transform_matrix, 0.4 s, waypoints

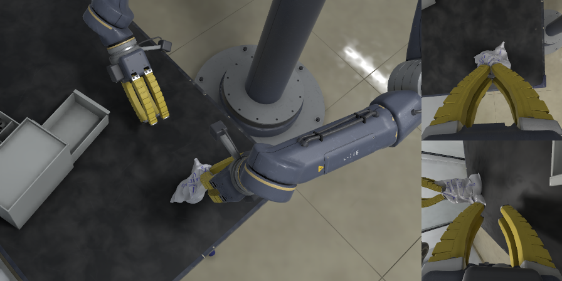R 674 60 58, 18 79 -59, -13 -57 -81, 32. L 709 260 115, -3 -41 -91, -100 8 0, 0. Camera 1103 449 1115, -40 -22 -89, -68 73 12
right matrix: 0.974 -0.134 0.183 0.674 -0.227 -0.575 0.786 0.060 0.000 -0.807 -0.590 0.058; gripper: 0.032
left matrix: -0.075 -0.997 -0.033 0.709 -0.906 0.082 -0.415 0.260 0.416 -0.002 -0.909 0.115; gripper: 0.000

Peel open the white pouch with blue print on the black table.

right matrix: 0.966 -0.092 0.240 0.667 -0.257 -0.339 0.905 0.014 -0.002 -0.936 -0.351 0.069; gripper: 0.050
left matrix: -0.087 -0.996 -0.018 0.707 -0.975 0.089 -0.202 0.215 0.203 0.000 -0.979 0.150
